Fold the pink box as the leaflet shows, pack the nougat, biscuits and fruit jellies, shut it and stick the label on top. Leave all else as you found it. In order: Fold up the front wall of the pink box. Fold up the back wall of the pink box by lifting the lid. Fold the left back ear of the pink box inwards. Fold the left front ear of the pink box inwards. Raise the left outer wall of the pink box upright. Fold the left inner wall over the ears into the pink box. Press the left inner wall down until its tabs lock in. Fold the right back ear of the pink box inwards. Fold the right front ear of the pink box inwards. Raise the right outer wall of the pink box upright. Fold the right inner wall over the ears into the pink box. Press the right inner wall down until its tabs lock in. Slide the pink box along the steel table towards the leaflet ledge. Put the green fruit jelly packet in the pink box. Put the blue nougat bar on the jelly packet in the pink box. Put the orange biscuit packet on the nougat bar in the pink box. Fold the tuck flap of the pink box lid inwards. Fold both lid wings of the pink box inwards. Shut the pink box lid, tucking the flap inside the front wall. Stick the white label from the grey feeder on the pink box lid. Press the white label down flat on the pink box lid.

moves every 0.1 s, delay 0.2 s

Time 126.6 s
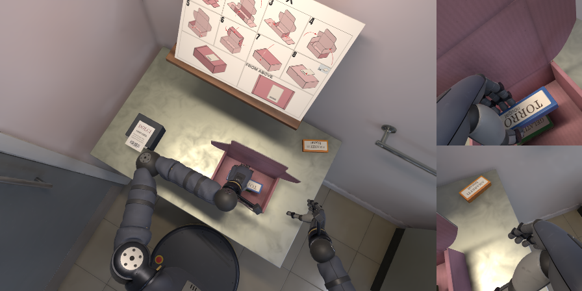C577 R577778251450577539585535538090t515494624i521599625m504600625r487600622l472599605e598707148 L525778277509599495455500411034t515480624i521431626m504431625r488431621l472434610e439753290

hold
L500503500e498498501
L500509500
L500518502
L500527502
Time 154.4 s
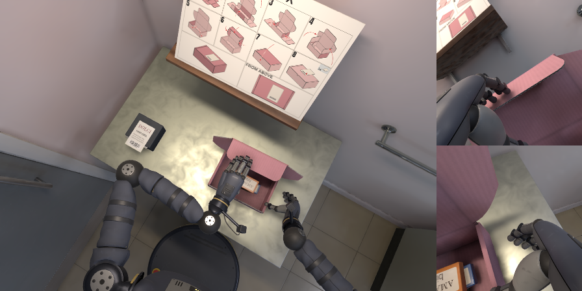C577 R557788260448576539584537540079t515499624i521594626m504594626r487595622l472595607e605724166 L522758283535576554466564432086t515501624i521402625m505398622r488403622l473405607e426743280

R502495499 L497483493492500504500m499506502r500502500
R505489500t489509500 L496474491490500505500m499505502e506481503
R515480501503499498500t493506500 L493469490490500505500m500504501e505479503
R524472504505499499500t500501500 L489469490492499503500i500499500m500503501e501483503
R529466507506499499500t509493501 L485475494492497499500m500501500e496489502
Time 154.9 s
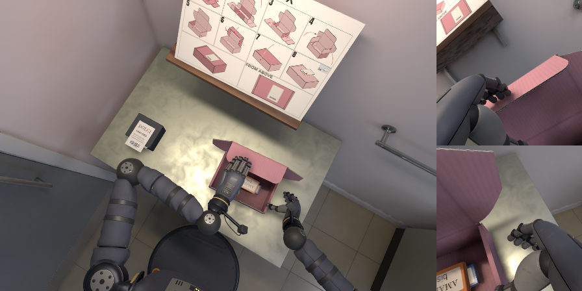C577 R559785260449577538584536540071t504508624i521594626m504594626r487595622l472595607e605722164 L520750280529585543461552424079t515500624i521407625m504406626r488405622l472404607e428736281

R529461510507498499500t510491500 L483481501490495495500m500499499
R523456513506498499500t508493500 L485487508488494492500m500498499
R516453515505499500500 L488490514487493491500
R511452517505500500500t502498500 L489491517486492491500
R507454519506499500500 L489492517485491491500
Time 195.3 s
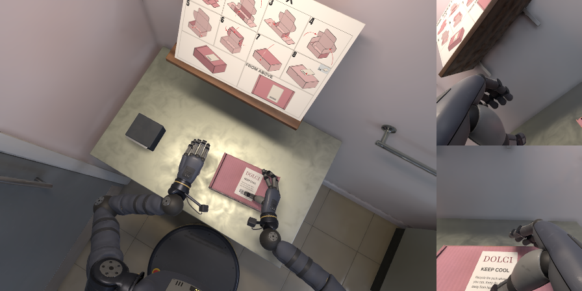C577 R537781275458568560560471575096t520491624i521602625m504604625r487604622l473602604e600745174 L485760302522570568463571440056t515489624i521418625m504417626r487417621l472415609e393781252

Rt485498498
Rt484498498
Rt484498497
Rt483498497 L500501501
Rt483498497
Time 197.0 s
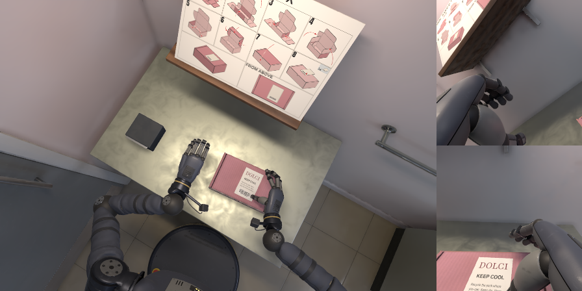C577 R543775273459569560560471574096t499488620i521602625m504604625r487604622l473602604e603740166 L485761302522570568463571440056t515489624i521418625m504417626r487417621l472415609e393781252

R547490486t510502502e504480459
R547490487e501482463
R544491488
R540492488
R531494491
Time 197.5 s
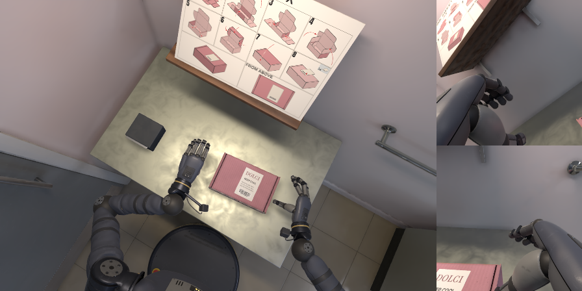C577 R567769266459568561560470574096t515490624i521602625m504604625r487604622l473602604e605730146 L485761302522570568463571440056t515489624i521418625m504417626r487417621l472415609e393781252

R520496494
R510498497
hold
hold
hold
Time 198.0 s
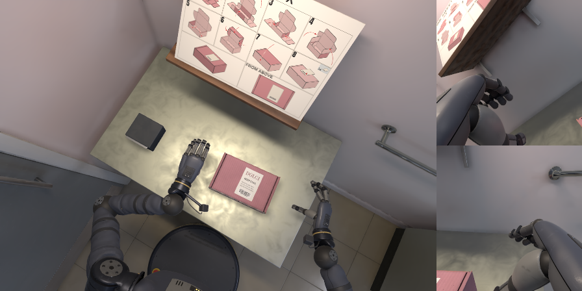C577 R579767263459568561560470574096t515490624i521602625m504604625r487604622l473602604e604727139 L485761302522570568463571440056t515489624i521418625m504417626r487417621l472415609e393781252

hold
hold
hold
hold
hold
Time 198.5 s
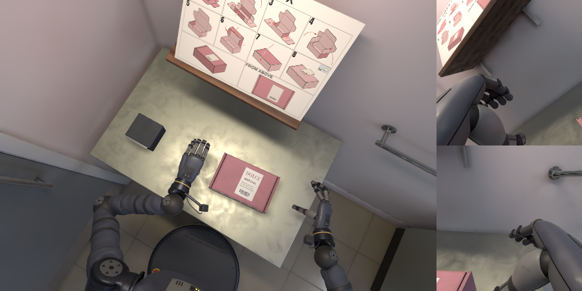C577 R579767263459568561560470574096t515490624i521602625m504604625r487604622l473602604e604727139 L485761302522570568463571440056t515489624i521418625m504417626r487417621l472415609e393781252

hold
hold
hold
hold
hold
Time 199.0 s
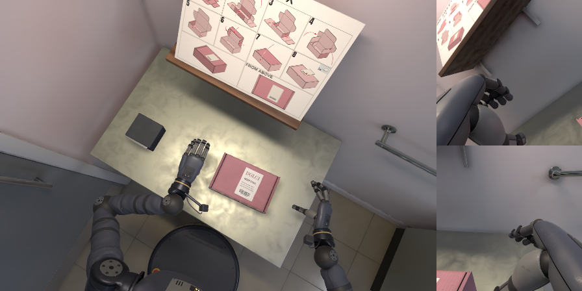C577 R579767263459568561560470574096t515490624i521602625m504604625r487604622l473602604e604727139 L485761302522570568463571440056t515489624i521418625m504417626r487417621l472415609e393781252

done
